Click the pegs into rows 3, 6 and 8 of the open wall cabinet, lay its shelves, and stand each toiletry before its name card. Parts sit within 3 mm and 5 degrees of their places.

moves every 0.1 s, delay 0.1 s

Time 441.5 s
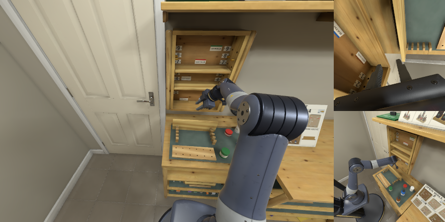C540 R551618395459587527495528404036e558543300

R499547497476500501500
R499544497483500501500
R500530497491500501500
R500516498
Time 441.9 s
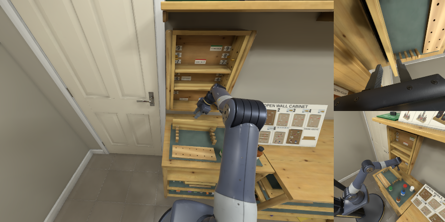C540 R551636394458591503495501400036e560556314

R500506499500500500500
R500501499500500500500
hold
hold
hold
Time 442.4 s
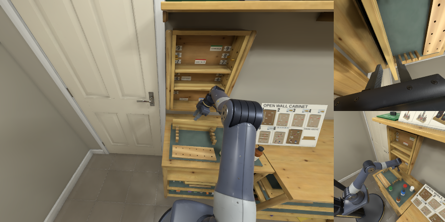C540 R551638394458591502495500400036e560557314

hold
R501499499
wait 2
R500500498500500500494
R501504498
R501510499
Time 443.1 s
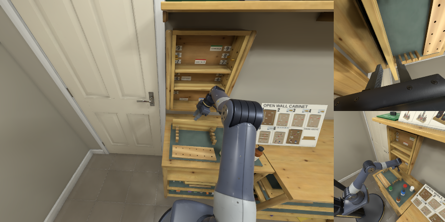C540 R551638394458591502495500400030e560557315

R501521499500501500500
R501528499
R502531498
R502528499500501500500
